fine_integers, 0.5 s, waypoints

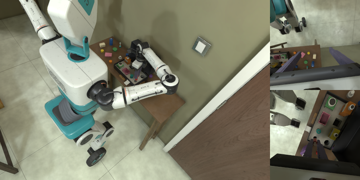R 424 -114 93, 0 0 -100, 98 21 -1, 18. L 341 389 262, 0 0 -100, 0 100 0, 128. Base. Camera -204 -559 980, 48 33 -81, 71 -69 14
42388,-11388,9312,-19710,-24454,99,1750,34135,38924,26189,-28,31408,15,12800,0,0,0

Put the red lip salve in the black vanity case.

42380,-11281,8148,-19667,-24470,26,0,34121,38928,26182,-30,31403,2,12800,1,1,-1
